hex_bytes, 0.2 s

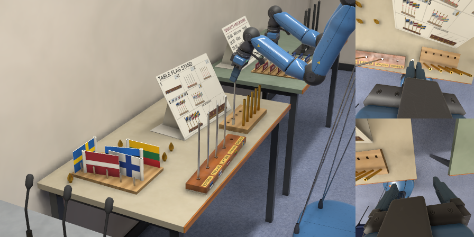R 506 832 2764, 0 100 0, 39 0 92, 94. L 252 809 2301, -30 94 16, 45 -1 89, 7. Base. Camera 1865, 0 40 92, 100 1 0

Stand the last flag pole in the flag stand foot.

80080080080080080000074E5CA7FA8308117CAFEA800800800
